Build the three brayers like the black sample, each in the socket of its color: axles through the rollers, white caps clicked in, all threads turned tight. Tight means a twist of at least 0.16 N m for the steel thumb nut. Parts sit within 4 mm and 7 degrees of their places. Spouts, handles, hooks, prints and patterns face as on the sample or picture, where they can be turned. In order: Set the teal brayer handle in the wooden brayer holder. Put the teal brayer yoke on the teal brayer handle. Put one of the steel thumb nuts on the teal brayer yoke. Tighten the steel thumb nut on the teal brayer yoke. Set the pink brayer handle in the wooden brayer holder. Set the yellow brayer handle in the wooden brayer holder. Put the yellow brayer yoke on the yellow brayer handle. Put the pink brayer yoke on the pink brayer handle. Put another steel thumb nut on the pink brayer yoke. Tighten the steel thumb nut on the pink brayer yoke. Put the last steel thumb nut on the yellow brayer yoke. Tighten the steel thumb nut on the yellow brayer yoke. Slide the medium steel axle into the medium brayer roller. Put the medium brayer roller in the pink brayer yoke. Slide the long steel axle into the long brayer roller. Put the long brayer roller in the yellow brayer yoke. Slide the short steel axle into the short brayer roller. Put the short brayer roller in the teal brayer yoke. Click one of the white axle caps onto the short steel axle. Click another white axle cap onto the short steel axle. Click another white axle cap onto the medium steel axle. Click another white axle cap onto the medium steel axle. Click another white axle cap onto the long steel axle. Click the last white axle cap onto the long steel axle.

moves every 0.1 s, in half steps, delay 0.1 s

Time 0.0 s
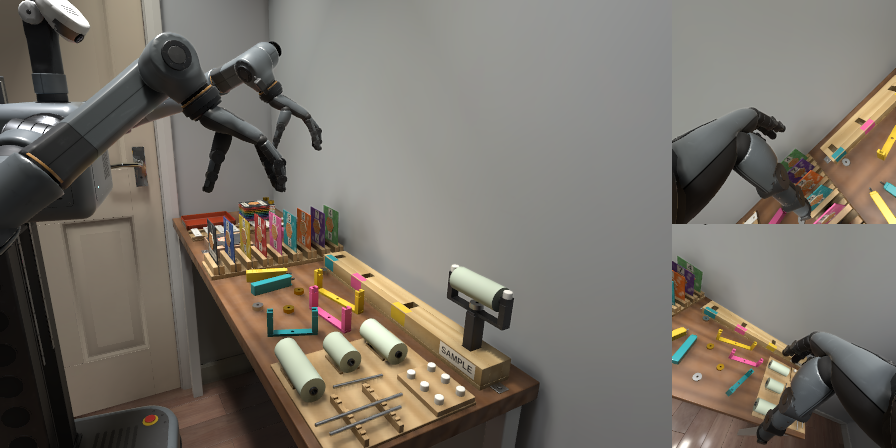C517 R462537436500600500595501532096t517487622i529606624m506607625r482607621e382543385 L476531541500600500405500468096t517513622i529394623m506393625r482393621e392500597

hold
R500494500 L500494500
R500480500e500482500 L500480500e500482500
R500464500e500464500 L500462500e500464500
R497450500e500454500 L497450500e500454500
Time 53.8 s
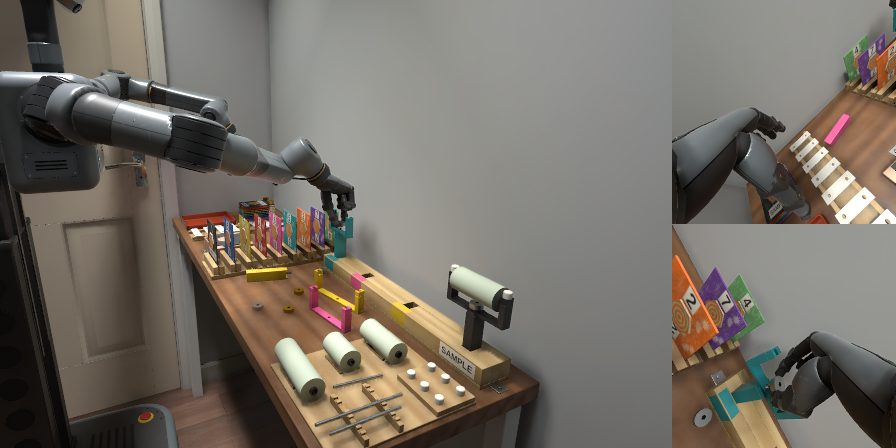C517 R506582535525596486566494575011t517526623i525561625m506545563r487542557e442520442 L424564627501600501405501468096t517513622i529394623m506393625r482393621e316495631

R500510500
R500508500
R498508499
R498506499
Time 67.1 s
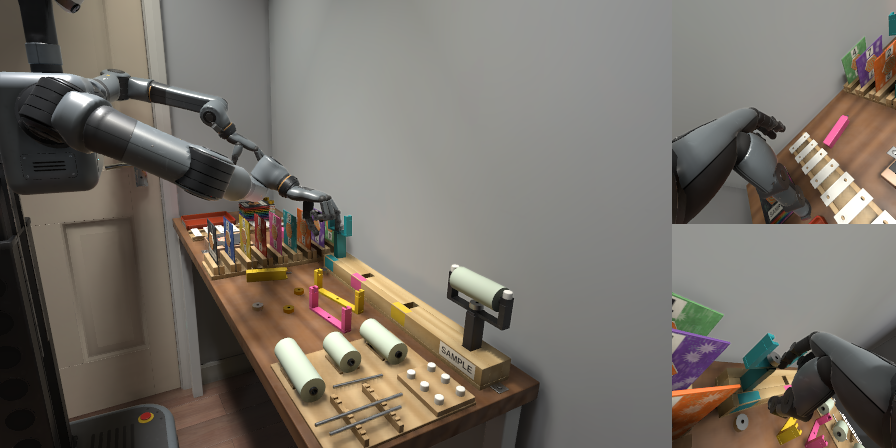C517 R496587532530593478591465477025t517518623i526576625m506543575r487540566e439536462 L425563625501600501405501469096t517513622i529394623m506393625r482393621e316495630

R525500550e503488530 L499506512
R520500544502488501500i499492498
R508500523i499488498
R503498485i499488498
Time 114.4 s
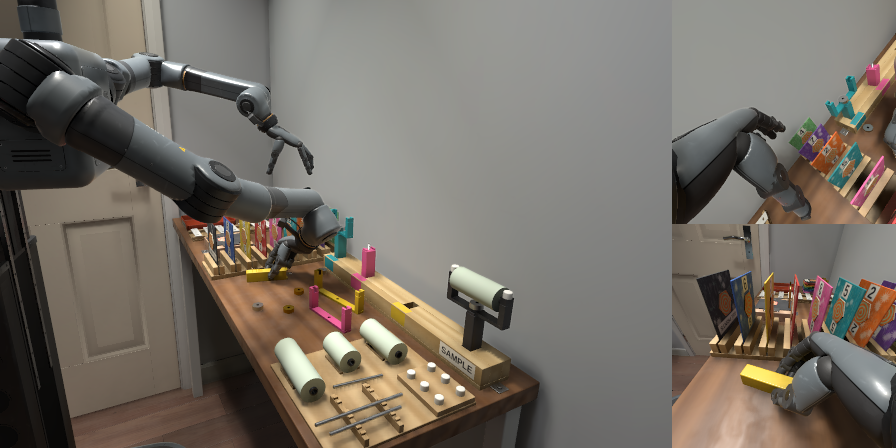C517 R460613517448584487477500597017t517529623i525562624m506562624r487541562e448539433 L468553572501600500402501483096t517513622i529394623m506393625r482393621e361484592

hold
Rm500491497r500500497
hold
R500498500r500501497e506492499
R500492500
R504484498500500497500
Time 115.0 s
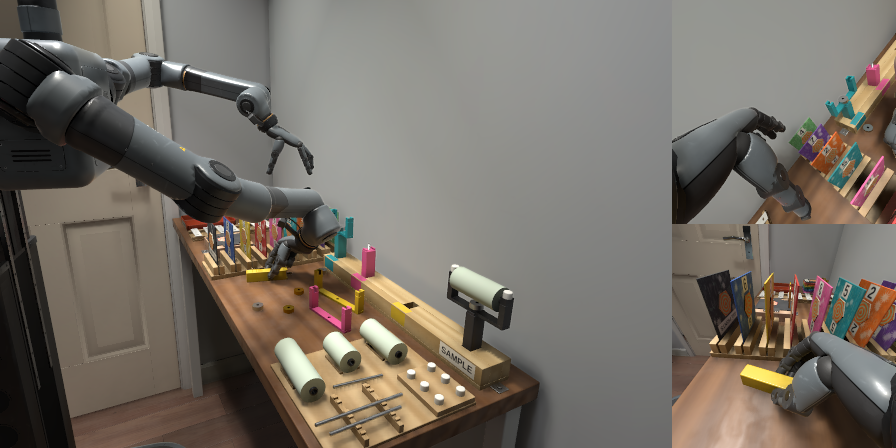C517 R460613517448584487477500597017t517529623i525562624m506562624r487541559e448538433 L468553572501600500402501483096t517513622i529394623m506393625r482393621e361484592

R508466493503498492500r500501498
R515450486506496485500
R530438475510496475500
R544432463514496468500t502520494i499490497m500491496
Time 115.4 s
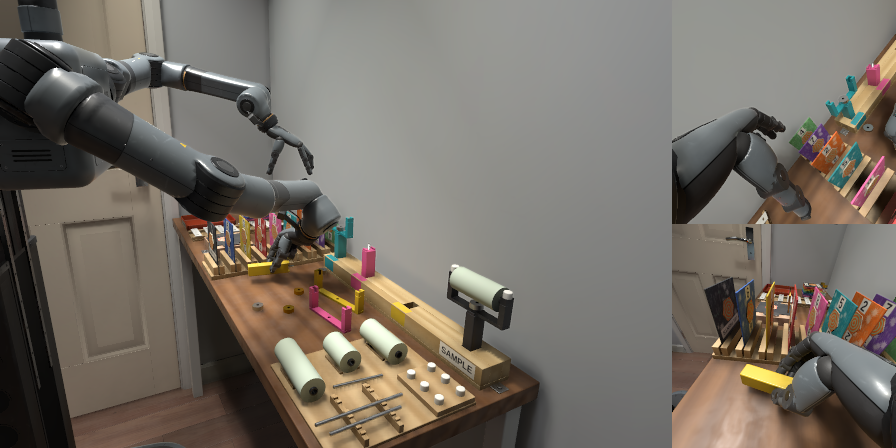C517 R463605516455589489475499597017t517529623i525562624m506562624r486542557e453535422 L468553572501600500402501483096t517513622i529394623m506393625r482393621e360484592

R559438454515496462500t502523492i499488496m500489495
R568446448514494461500t503525491i499487496m500488495
R572454446514494461500t503526490i499486495m500487494
R574460445515494462500e502472432
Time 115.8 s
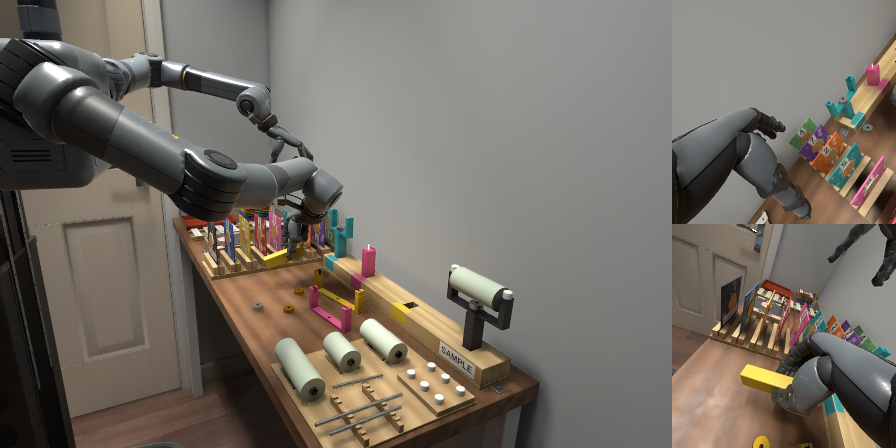C517 R477592506482598498471496596016t517529623i525562625m506562624r486542556e455530405 L468553572501600500402501483096t517513622i529394623m506393625r482393621e361484592

R576466444515494462500
R577470442514494461500
R578476441514494461500
R580476442514496461500
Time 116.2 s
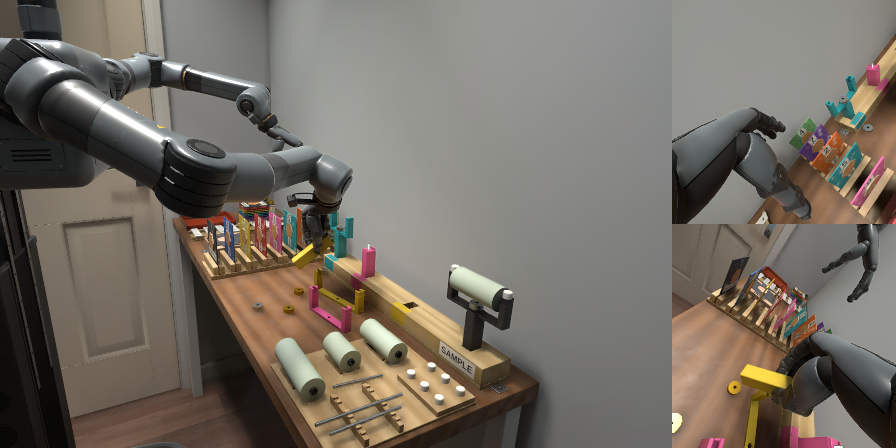C517 R494585494511599510466495594016t517530623i525562625m506562624r486542556e454526392 L468553572501600500402501483096t517513622i529394623m506393625r482393621e361484592

R578482441515496462500
R579484439515494462500t502519494i499490496m500491496r500501500
R582488438514494461500t502518495i499490497
R581492440514494461500
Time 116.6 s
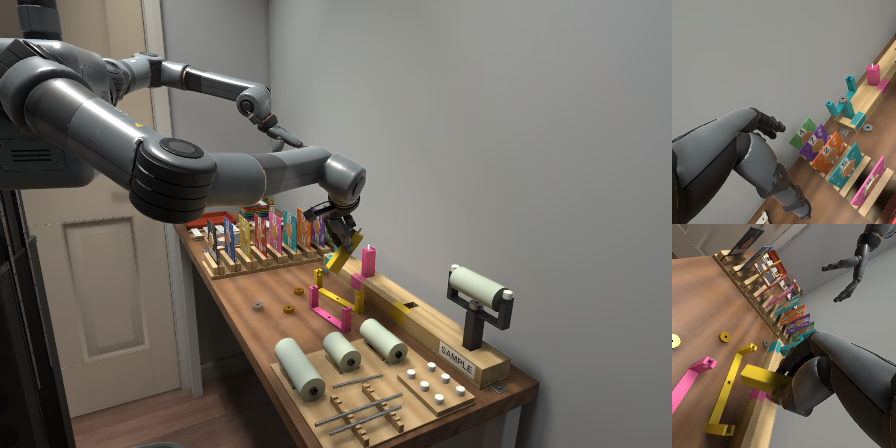C517 R512581482538590522460494592016t517529623i525562624m506562624r486543556e450525383 L468553572501600500402501483096t517513622i529394623m506393625r482393621e361484592

R581500440514496461500e484508478
R582506441515496459500e483514485
R578518443515494459500
R570532447514494461500
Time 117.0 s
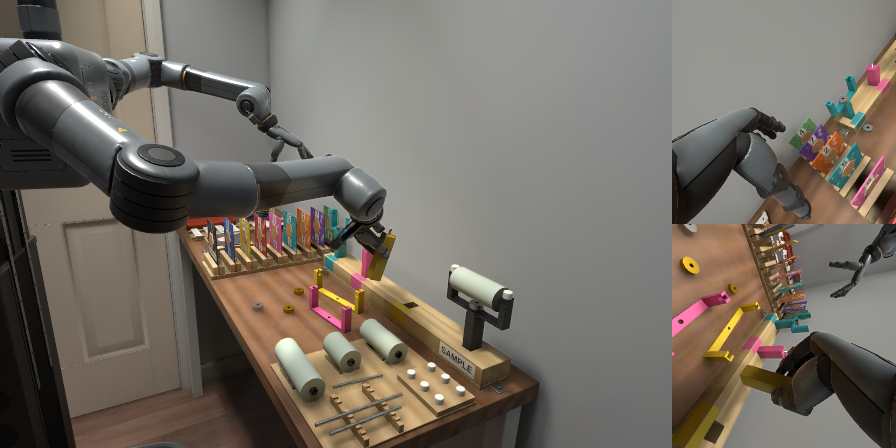C517 R531581470561572533456497590017t516529623i525562625m506562624r486543556e447529380 L468553572501600500402501483096t517513622i529394623m506393625r482393621e361484592

R555540458511496468500
R537542473508496476500t503520493
R519530487505498484500t503519494m500492497
R506518495
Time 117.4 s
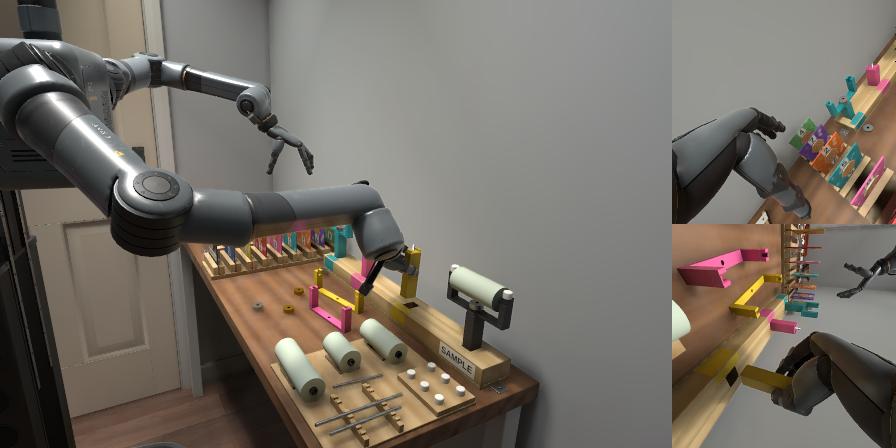C517 R542589462573556540452499588017t517529623i525562625m506562624r486543556e444537385 L468553572501600501402501483096t517513622i529394623m506393625r482393621e361484592

R501506498t502518494
hold
hold
hold
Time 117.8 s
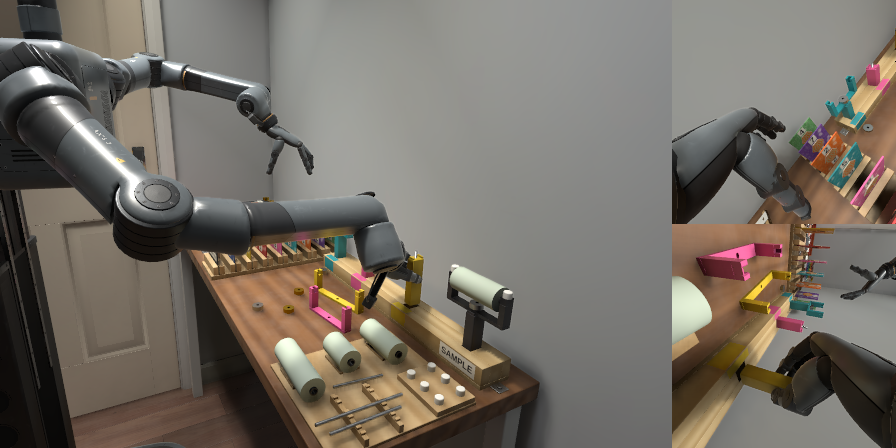C517 R542590462574554540453500588017t517529623i525562625m506562624r486543556e444538386 L468553572501600501402501483096t517513622i529394623m506393625r482393621e361484592

R499502502501500498500
R499504502501498498500
R497508500
R499508502
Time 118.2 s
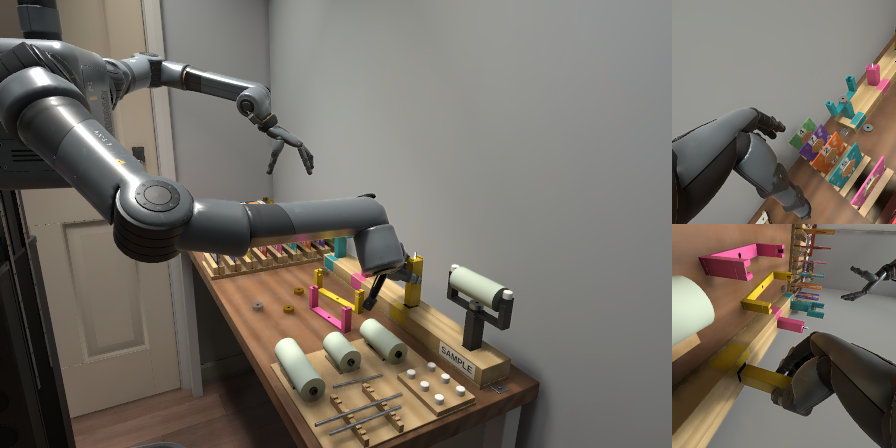C517 R542591462574553541452500588017t517529623i525562625m506562624r486543556e444538386 L468553572501600500402501483096t517513622i529394623m506393625r482393621e361484592

R499512502
R499510502
R498510499
R500510500
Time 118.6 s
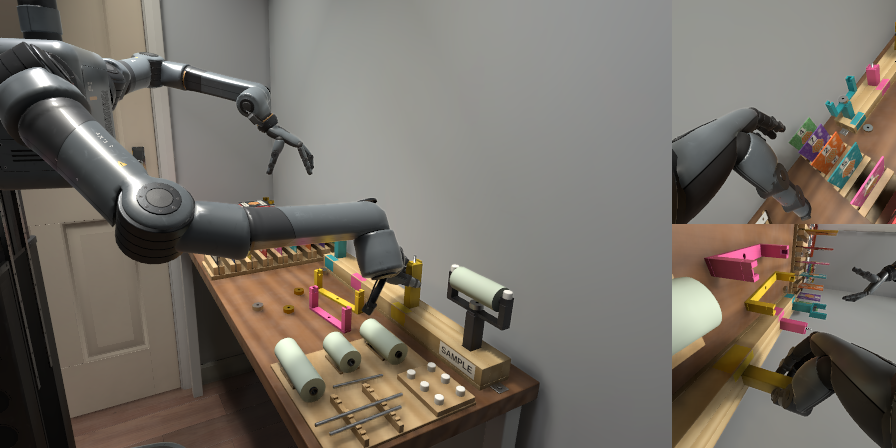C517 R542593462574553541452500588017t517529623i525562625m506562624r486543556e444539387 L468553572501600500402501483096t517513622i529394623m506393625r482393621e361484592

R500512500
R500510500
R500512500
R500512500
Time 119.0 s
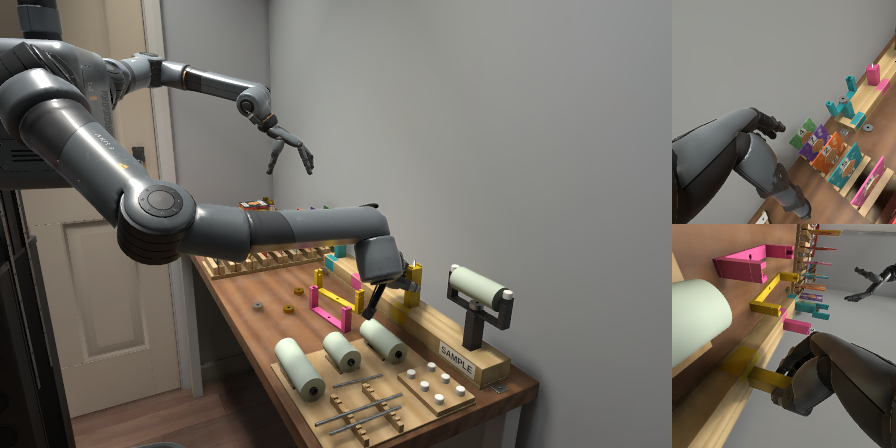C517 R542596462574553541452499588017t517529623i525562625m506562624r486543556e444540389 L468553572501600501402501483096t517513622i529394623m506393625r482393621e361484592

R500510500501500498500
R498510499
R500512500
R500510500
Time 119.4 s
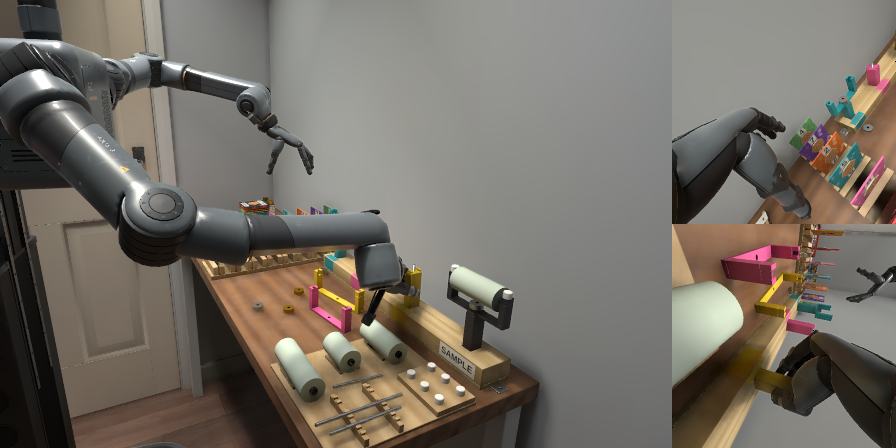C517 R542598462574553541452499588017t517529623i525562625m506562624r486543556e443541390 L468553572501600501402501483096t517513622i529394623m506393625r482393621e361484592

R500510500
R500510500
R500506500
R500502500
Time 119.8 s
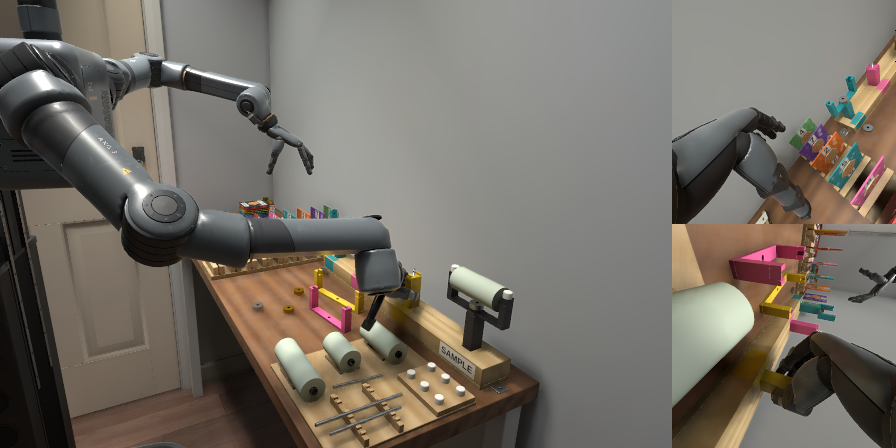C517 R542600462574553541452499588017t517529623i525562625m506562624r486543556e443542391 L468553572501600501402501483096t517513622i529394623m506393625r482393621e361484592

hold
hold
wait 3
R500502503
hold
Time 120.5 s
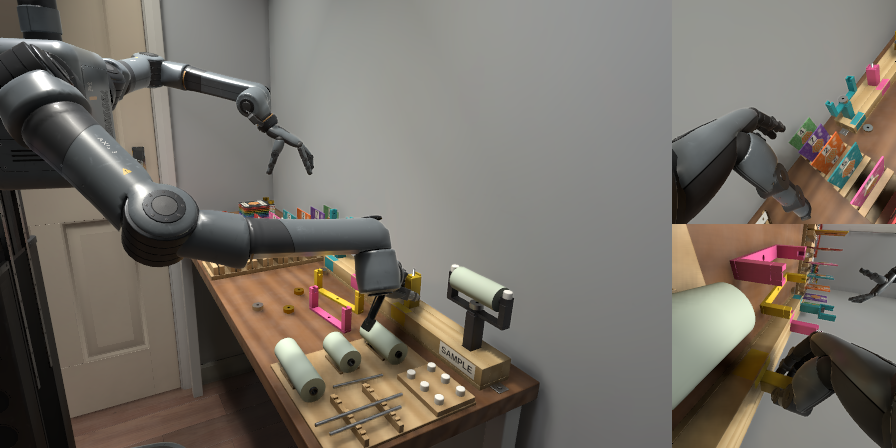C517 R542600462574553541452499588017t517529623i525562625m506562624r486543556e443542392 L468553572501600501402501483096t517513622i529394623m506393625r482393621e361484592

Rt502520494i499489496m500491496
Rt502522493i499488496m500490496
Rt502520494i499489496m500491496
Rt501510497i500495498m500496498
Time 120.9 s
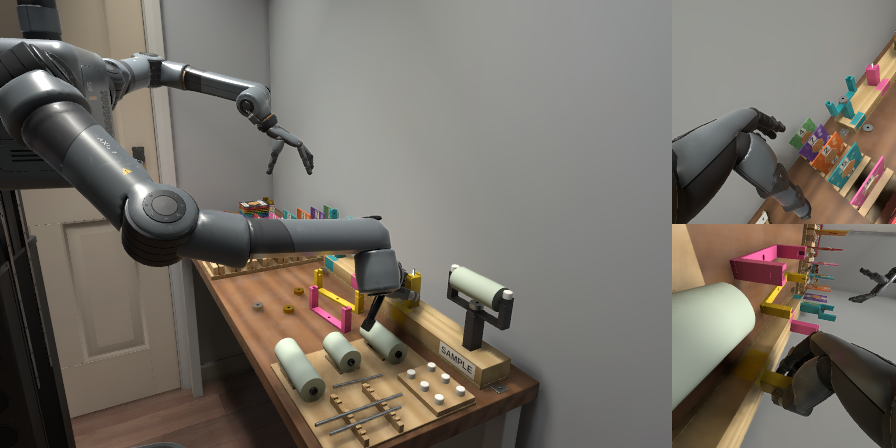C517 R542600463574553541452499588017t516529623i525562625m506562624r486543556e443542392 L468553572501600501402501483096t517513622i529394623m506393625r482393621e361484592

R500500500t501500500i500501500m500500501
Rt500499500m500501500
Rt500499500i500502500m500502500
Rt500499500i500502500m500502500
Rt500498500i500503500m500503500
Rt500492500i501509500m500508500r500498504
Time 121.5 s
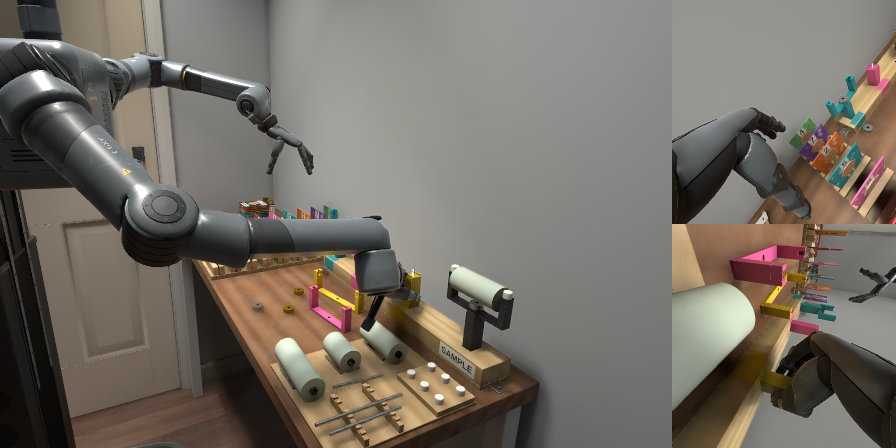C517 R542601463574553541452499588022t516526623i525565625m506565625r486543556e443542392 L468553572501600500402501483096t517513622i529394623m506393625r482393621e361484592

Rr500497506
R500500500t500495500m500506500r500497506
Rt500499500r500499506
hold
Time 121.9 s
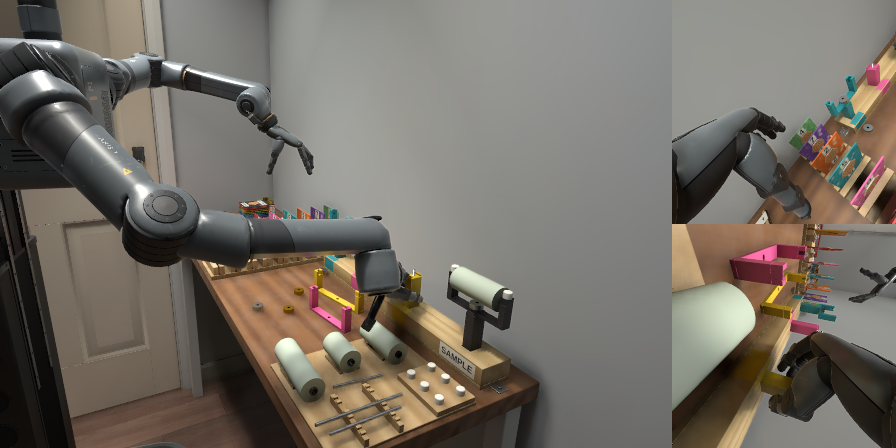C517 R542601463574553541452499588037t516520623i526573625m506573625r487540563e443542392 L468553572501600500402501483096t517513622i529394623m506393625r482393621e361484592

Rr500500503
Rr500500502
hold
hold
R497494498t500499500i500502500m500502500
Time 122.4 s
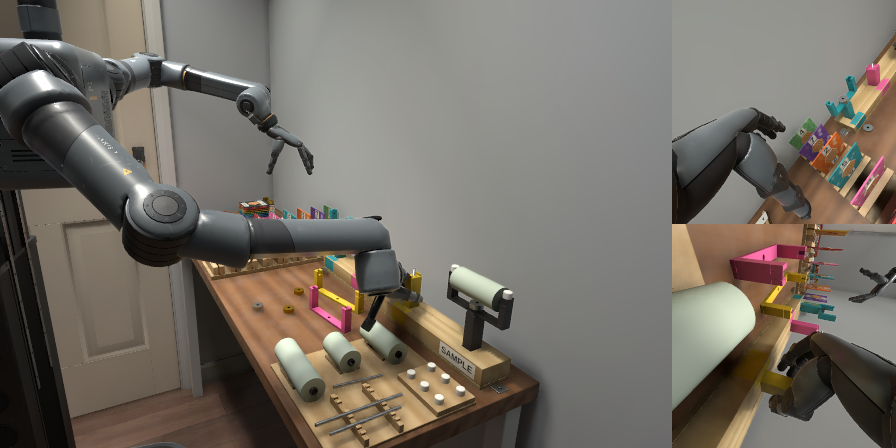C517 R542601463574553541452499588037t516520623i526573625m506573625r487540566e443542392 L468553572501600501402501483096t517513622i529394623m506393625r482393621e361484592

R491488496
R484480491e492490467
R478470489499498502500e491486459
R470464498496498505500e490482456
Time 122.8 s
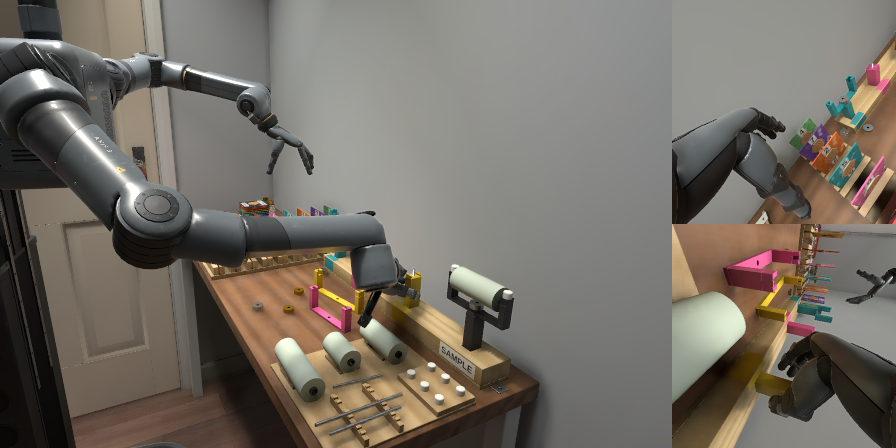C517 R539596461574553541451499587039t516519623i526575625m506575625r487540567e442540385 L468553572501600500402501483096t517513622i529394623m506393625r482393621e361484592

R461462513496496509500e495474456
R446464537491494516500e503466465
R434470556485492521500e515462479
R427480570481490526500e524462498
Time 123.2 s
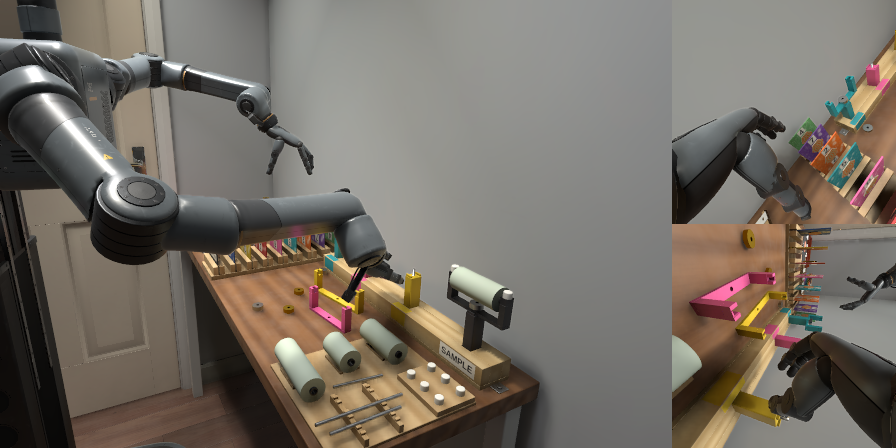C517 R528589468566563540448500585039t516519623i526575625m506575625r487540567e442534378 L468553572501600501402501483096t517513622i529394623m506393625r482393621e361484592

R424490573482490529500e527472514
R422496577482490529500e529482528
R422502577483490527500e529488536
R422508577483490527500
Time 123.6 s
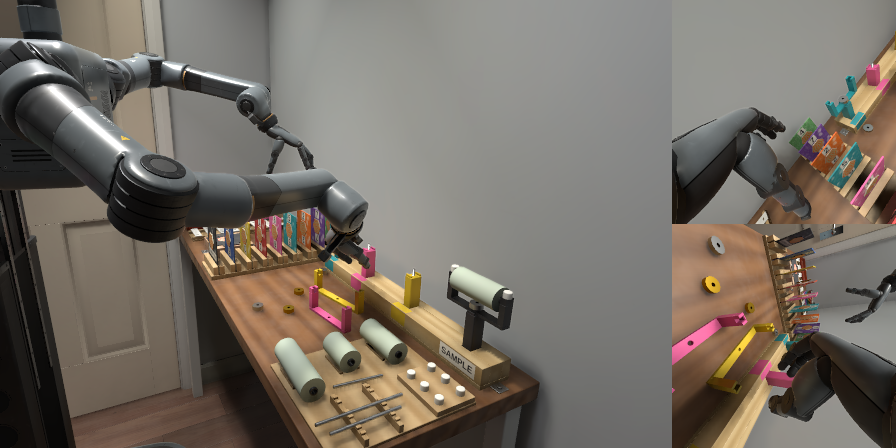C517 R510589484549580534442501581039t516519623i526575625m506575625r487540567e448529383 L468553572501600501402501483096t517513622i529394623m506393625r482393621e361484592

R424514573483492527500
R429524570483492527500
R440530562484492525500
R457528545487492518500
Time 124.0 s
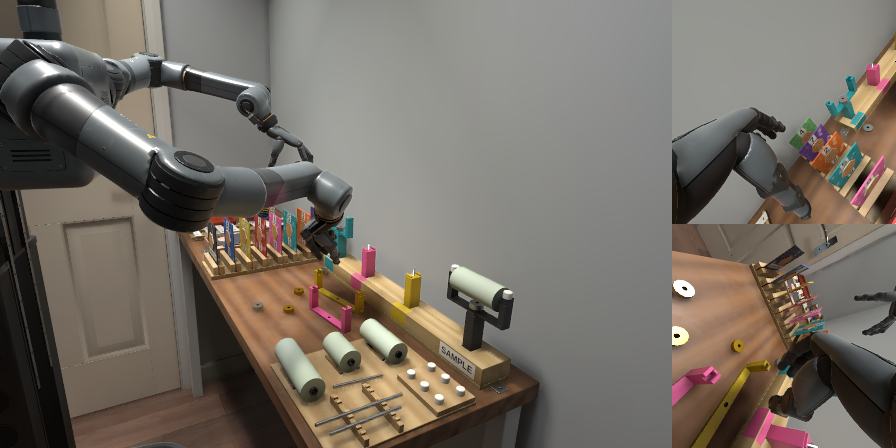C517 R495594498530592525437500577039t516519623i526575625m506575625r487540567e453531396 L468553572501600501402501483096t517513622i529394623m506393625r482393621e361484592

R473524527492494511500
R487514511495498506500
R496504502
hold
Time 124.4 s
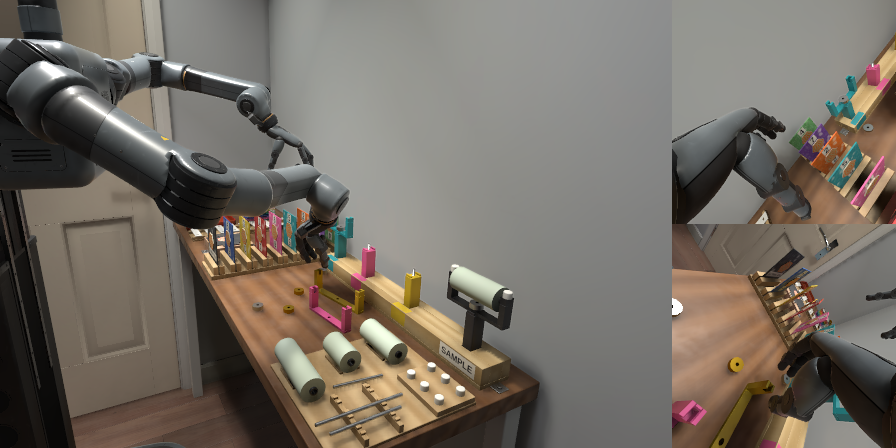C517 R491598501525594522435500576039t516519623i526575625m506575625r487540567e454532401 L468553572501600501402501483096t517513622i529394623m506393625r482393621e361484592

hold
R500506500t501503500i500497500m500497500
R500514500t501505500i500495500m500495500
R498524499m500495500
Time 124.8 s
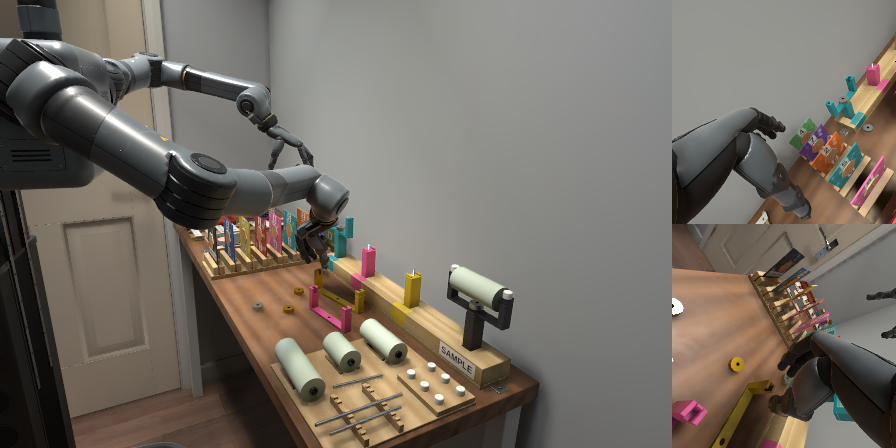C517 R491599501525594522435499576035t517521623i526573625m506573625r487540567e453532401 L468553572501600500402501483096t517513622i529394623m506393625r482393621e361484592

R498532499501500498500t500504500i500495500m500495500
R498534499t500503500i500495500m500495500
R501532498t500503500i500495500m500495500
R500524500t500503500i500495500m500495500
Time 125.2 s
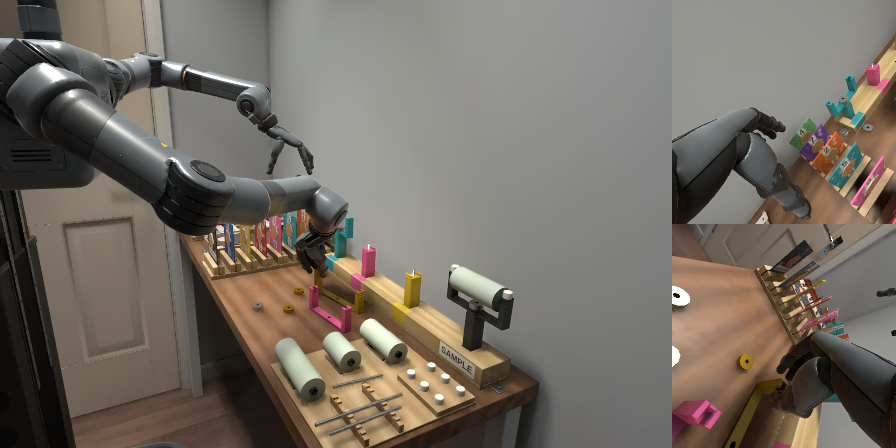C517 R491606501525594522435500576025t517526623i525567625m506566625r487540567e452535403 L468553572501600501402501483096t517513622i529394623m506393625r482393621e361484592

R499516502t500504500i500495500m500495500
Ri500495500m500495500
Rt500504500i500495500m500495500
Rt500504500i500495500m500494500
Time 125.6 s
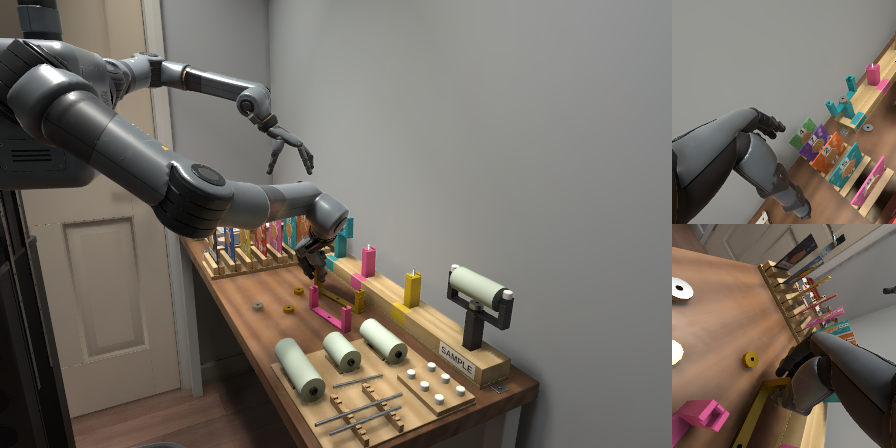C517 R491608501525594522435500576015t517529623i525561625m506560625r487540567e451536403 L468553572501600500402501483096t517513622i529394623m506393625r482393621e361484592

Rt500504500i500495500m500494500
Rt500504500i500495500m500494500
Rt500499500i499494500m500500499
Rt500505499i500498499m500497498
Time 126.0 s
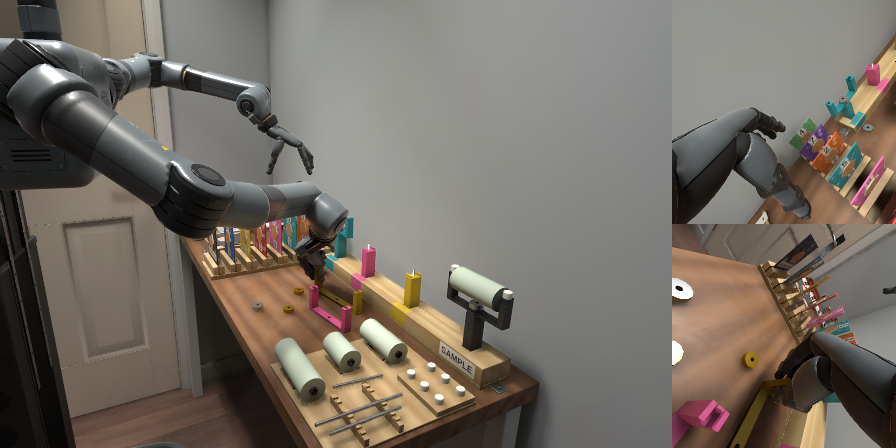C517 R491608501525594522435500576009t517531624i524556625m506556626r487540567e452536403 L468553572501600500402501483096t517513622i529394623m506393625r482393621e361484592

Rt501513496i500495498m500494497r500500498
Rt502521493i500493496m500491496r500500497
Rt502521493m500491496
Ri499490496m500490495r500500497
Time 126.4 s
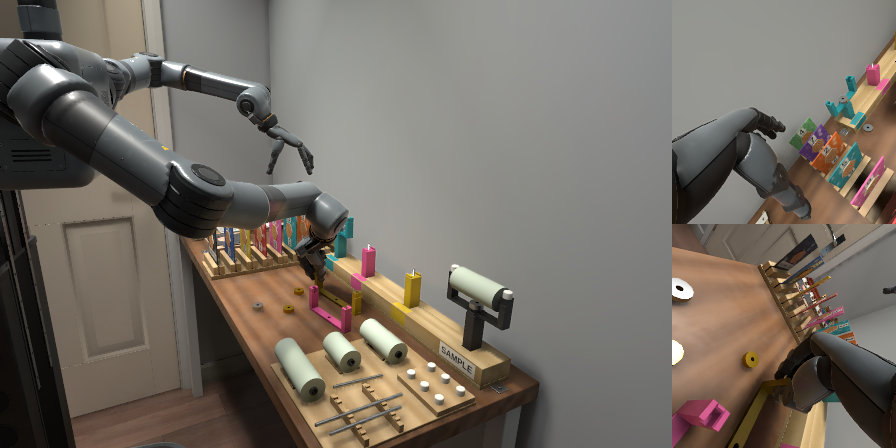C517 R491608501525594522435500576007t517533623i524557625m506555625r487540564e452536403 L468553572501600500402501483096t517513622i529394623m506393625r482393621e361484592

Rr500500497
hold
Rr500500497
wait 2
R500494500r500501497
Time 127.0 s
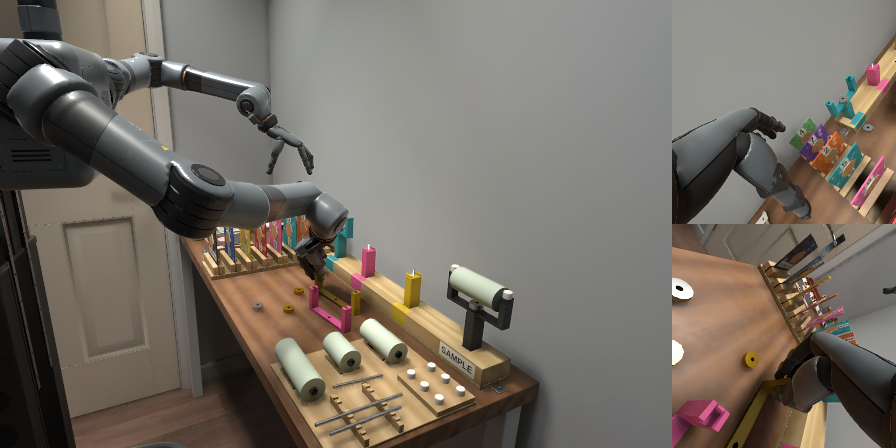C517 R491608501525594522435500576007t517533623i524556625m506555624r487540560e452536403 L468553572501600500402501483096t517513622i529394623m506393625r482393621e361484592

R500484500
R504464498500502500500e508482486
R509446494501504498500e513474479
R520430490501506498500r500502499e512468477
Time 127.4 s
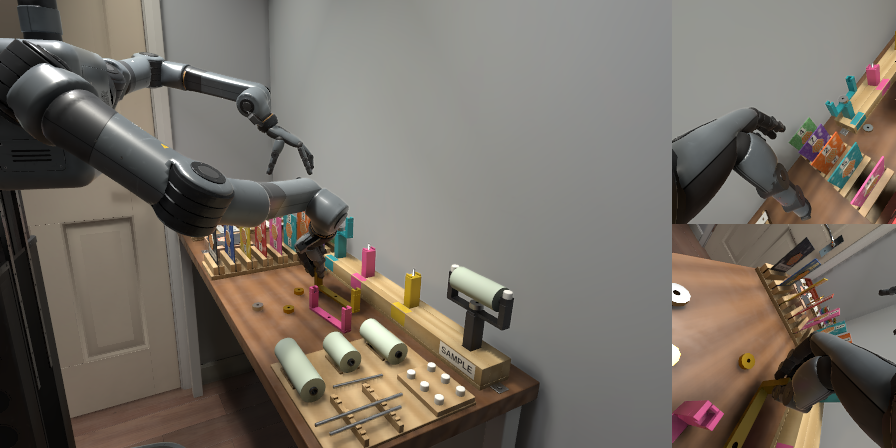C517 R491603501526594522436500577007t517533623i524556625m506555624r487541557e453533401 L468553572501600500402501483096t517513622i529394623m506393625r482393621e361484592

R530420482502508501500e514466478
R545418476500508503500
R558426471499508502500
R569436466500510500500
